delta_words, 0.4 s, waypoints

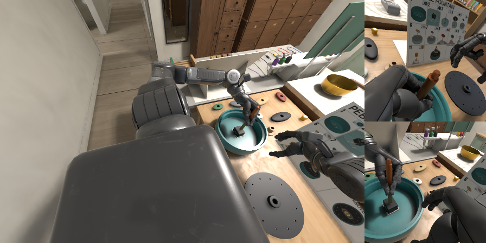R 352 427 176, -28 93 26, 65 -2 76, 64, tips 15 6 124, 24 84 126, 6 87 125, -10 40 66, -21 39 59. L 305 466 297, -9 55 -83, -99 -14 2, 0, tips 14 -41 125, 20 -49 125, 6 -45 63, -10 -43 56, -22 -42 51. Base. Head 75 56. Camera 606, 0 83 55, 100 0 0

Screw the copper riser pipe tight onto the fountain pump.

R left 20 up 60 away 40 tipnear 5 ccw 14 tipright 7 close 27t500515500i500488500m501487500r500500500l500500500 L down 2 near 2 tipnear 6 ccw 1t503487496i499511496m500500500r500500500l500500500 B500500500
